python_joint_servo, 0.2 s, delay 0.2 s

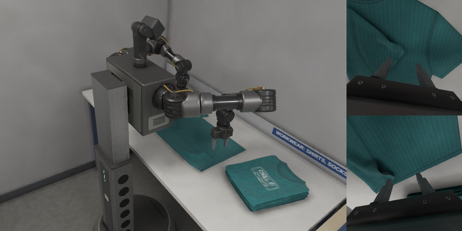R joints 99 38 -124 128 -63 -11 101, 396 -267 89, 0 0 -100, 96 -28 0, 63. L joints 94 27 -113 109 -68 -3 70, 475 198 88, 0 0 -100, 98 -19 0, 63. Torso joints 783. Base. Camera -577 -1069 1046, 52 66 -53, 81 -59 6
right.servo_j([1.734, 0.668, -2.160, 2.236, -1.100, -0.188, 1.768])
right.gripper.move(0.063)
left.servo_j([1.645, 0.472, -1.981, 1.907, -1.193, -0.057, 1.220])
left.gripper.move(0.063)
torso.move(0.783)
base.move(0.000, 0.000, 0.000)

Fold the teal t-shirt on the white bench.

right.servo_j([1.736, 0.633, -2.150, 1.954, -1.073, -0.048, 1.441])
right.gripper.move(0.050)
left.servo_j([1.647, 0.365, -2.017, 1.534, -1.154, 0.089, 0.831])
left.gripper.move(0.050)
torso.move(0.785)
